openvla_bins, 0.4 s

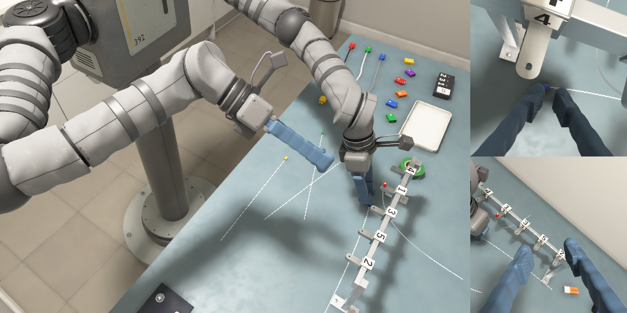R 145 1 595, 81 57 13, 0 23 -97, 40. L 326 94 841, 32 76 56, -45 65 -62, 12. Camera 750, 0 -63 -78

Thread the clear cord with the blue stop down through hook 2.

128 128 128 128 128 128 82 136 138 134 131 125 132 25
